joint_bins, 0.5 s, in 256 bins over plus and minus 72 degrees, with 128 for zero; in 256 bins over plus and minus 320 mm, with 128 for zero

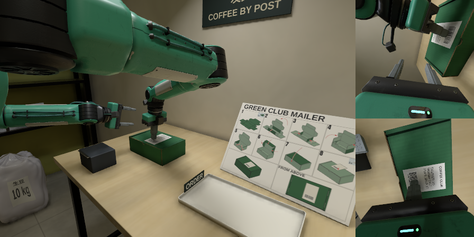R joints 78 45 -97 75 87 -64 -13, 698 -333 100, 10 10 -99, 69 -72 0, 0. L joints 60 2 -82 68 -3 -23 -25, 729 -231 191, 68 -69 -26, -19 19 -96, 59. Torso joints 730. Base. Camera -182 -417 436, 96 -3 -27, -4 -100 -1

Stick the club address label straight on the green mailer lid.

129 128 126 129 129 129 129 0 128 128 128 128 128 128 128 138 128 128 128 128
